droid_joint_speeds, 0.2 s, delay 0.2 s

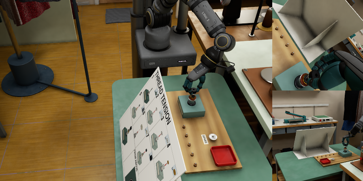R joints -15 30 9 88 -42 75 116, 513 69 121, 0 1 -100, 23 -97 -1, 17, tips 14 23 105, 20 53 105, 5 54 105. Torso joints 492. Base. Camera 1277 -230 840, -74 7 -67, 11 99 -2

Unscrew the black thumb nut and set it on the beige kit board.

[0.67, -0.42, 0.21, 0.57, 0.43, -1.53, -2.19, 0.97, 0.000, 0.000, 0.000, 0.000, 0.000, 0.000, 0.000, 0.000, 0.000, 0.000, 0.000, 0.000, 0.00]
